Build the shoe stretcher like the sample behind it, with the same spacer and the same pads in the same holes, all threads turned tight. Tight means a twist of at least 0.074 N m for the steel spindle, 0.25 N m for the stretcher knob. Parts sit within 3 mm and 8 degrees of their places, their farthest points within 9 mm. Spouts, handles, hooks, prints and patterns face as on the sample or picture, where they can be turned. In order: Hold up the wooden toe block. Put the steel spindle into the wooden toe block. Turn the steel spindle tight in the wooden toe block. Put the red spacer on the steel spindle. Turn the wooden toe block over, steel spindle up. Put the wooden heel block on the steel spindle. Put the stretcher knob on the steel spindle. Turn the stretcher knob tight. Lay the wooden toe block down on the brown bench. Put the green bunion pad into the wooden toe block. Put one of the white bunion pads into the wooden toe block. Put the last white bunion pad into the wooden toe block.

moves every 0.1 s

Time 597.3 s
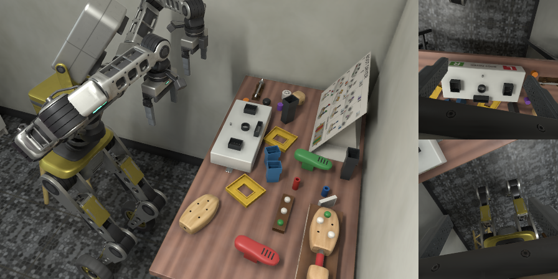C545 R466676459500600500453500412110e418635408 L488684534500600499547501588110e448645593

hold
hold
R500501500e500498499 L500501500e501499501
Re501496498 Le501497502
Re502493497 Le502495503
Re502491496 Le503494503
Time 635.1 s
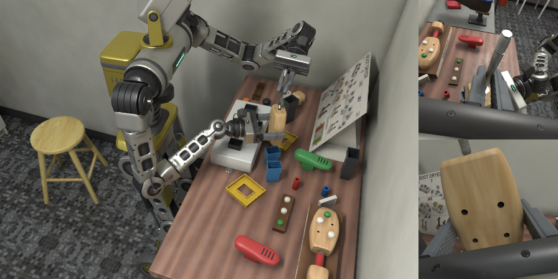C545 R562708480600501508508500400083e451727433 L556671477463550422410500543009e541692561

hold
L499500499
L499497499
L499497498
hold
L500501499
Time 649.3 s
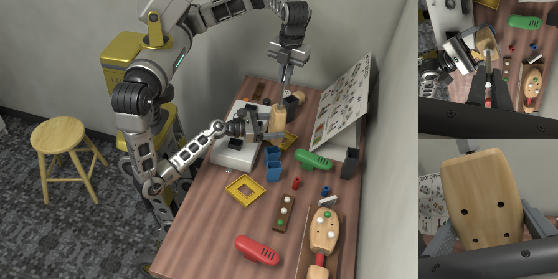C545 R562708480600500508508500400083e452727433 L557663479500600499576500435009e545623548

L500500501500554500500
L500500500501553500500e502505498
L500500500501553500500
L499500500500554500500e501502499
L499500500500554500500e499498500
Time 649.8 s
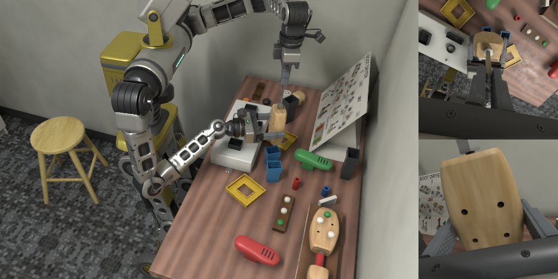C545 R562708480600500508508500400083e452727433 L557663479500600500485499401009e546627548

L500500500500553500500
L500500500500553500500e502505499
L500500500500554500500
L499500500500542499500
L499500500500520500500
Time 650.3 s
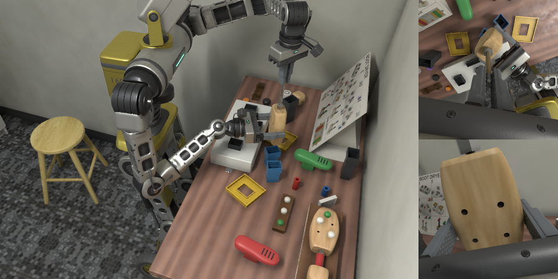C545 R562708480600500508508500400083e452727433 L557663479500600500416500445009e547629547

L500500500500505500500
hold
hold
L500500500500500500511
hold
hold
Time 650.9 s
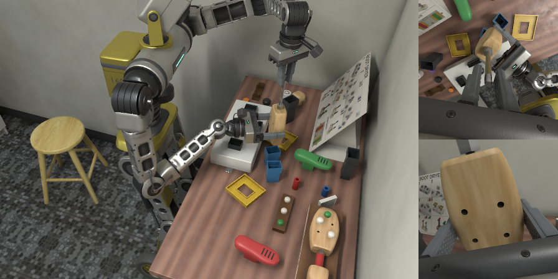C545 R562708480600500508508500400083e452727433 L557663479500600500414500449020e547629547

hold
L499500500500487500500
L499500500500463500500e497492502
L500499500500447500500
L500499500500443500500
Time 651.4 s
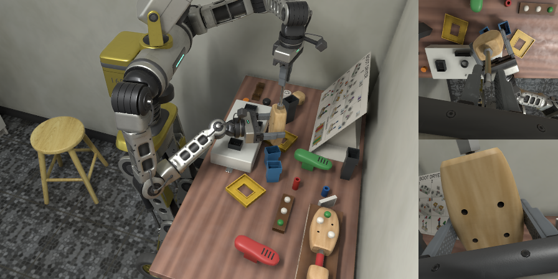C545 R562708480600500508508500400083e452727433 L557663479500600500456500410020e546627548

L500500500500442500500e497492502
L500500501500442500500
L500499500500442500500e496490502
L500500500500442500500
L500500500500442500500e495490501
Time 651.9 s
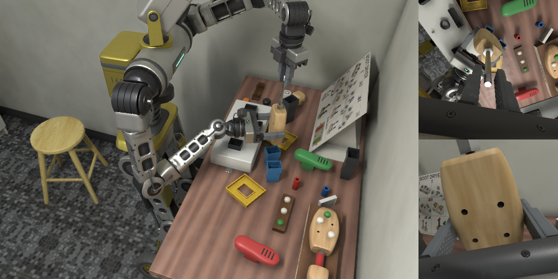C545 R562708480600500508508500400083e452727433 L557663479500600500559500420020e544622549

L500500501500442500500
L500499500500442500500e494489500
L499500500500442500500
L499500500500442500500e494489500
L500500500500442500500
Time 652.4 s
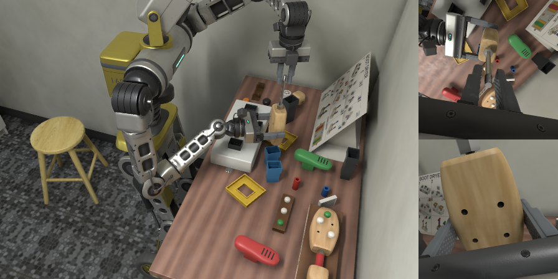C545 R562708480600500508508500400083e452727433 L557663479500600500599500516020e541617549

L500499500500442500500e493489499
L499500500500442500500
L499500500500442500500e492488499
L500500500499442500500
L500499500500442500500e491487498
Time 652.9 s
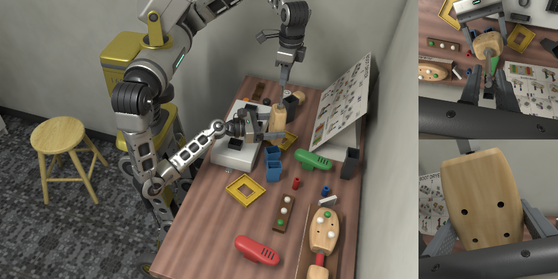C545 R562708480600500508508500400083e452727433 L557663479500600500530500595020e537611548

L500500500500442500500
L500500500500442500500e489487497
L499500500500442500500
L500499500500442500500
L500499500500442500500e494494498
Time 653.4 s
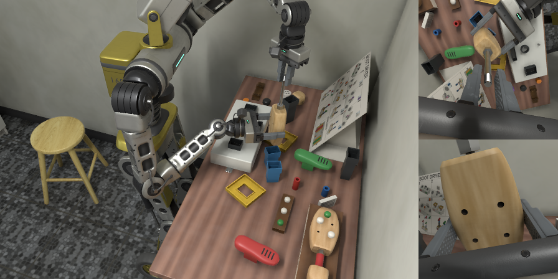C545 R562708480600500508508500400083e452727433 L557663479500600500429500570020e532604546

L500500500500442500500
L500500500500442500500
L500500500500455499500e489490496
L499500500500479499500
L499500500500495500500
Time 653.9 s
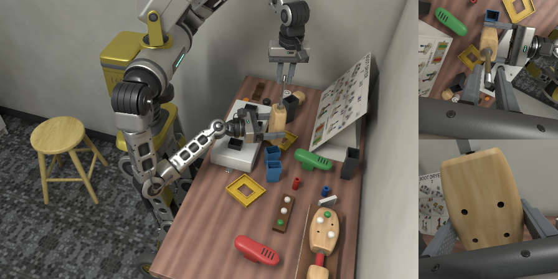C545 R562708480600500508508500400083e452727433 L557663479500600500400500504020e528600544

hold
hold
L500499500500500500480
hold
hold
hold
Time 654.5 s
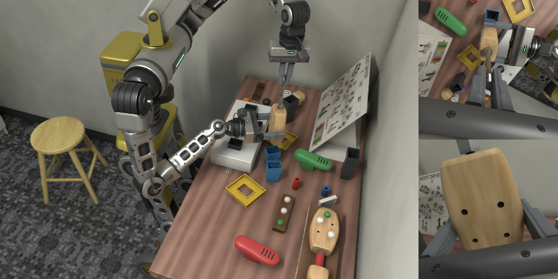C545 R562708480600500508508500400083e452727433 L557663479500600500400500503009e528600544

L500500500500513500500
L500500500500534500500
L500500500500548500500e510510506
L500500501499553500500
L499500500500554500500e511511505
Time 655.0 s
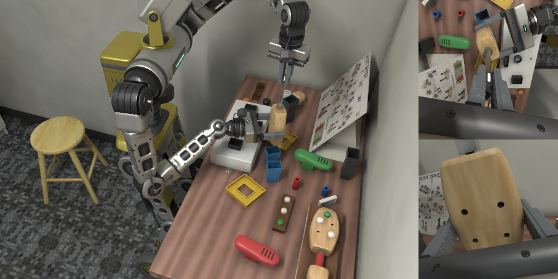C545 R562708480600500508508499400083e452727433 L557663479500600500422500563009e532605547

L500500500500553500500
L500500500500553501500e509511503
L500500500500553501500
L499500500500554500500
L499500500500554500500e508511502
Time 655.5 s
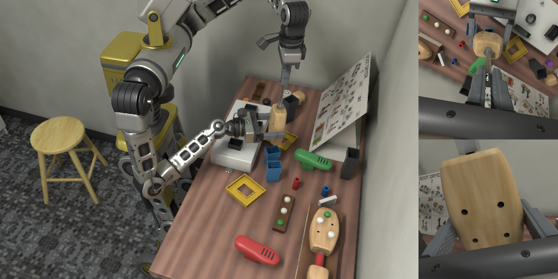C545 R562708480600500508508500400083e452727433 L557663479501600500512500599009e538611548

L500500500500553501500
L500500500500553501500e507510500
L499500500500554500500
L499500500500554500500
L499500500501553500500e505509499
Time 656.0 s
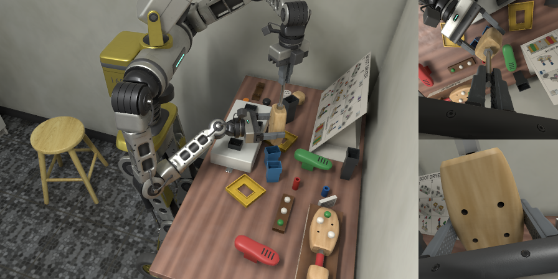C545 R562708480600500508508500400083e452727433 L557663479500600499591500542009e542617549

L500500500501553500500
L500500500501554500500
L500500501501554500500e504508499
L500500501500553500500
L500500501500553500500
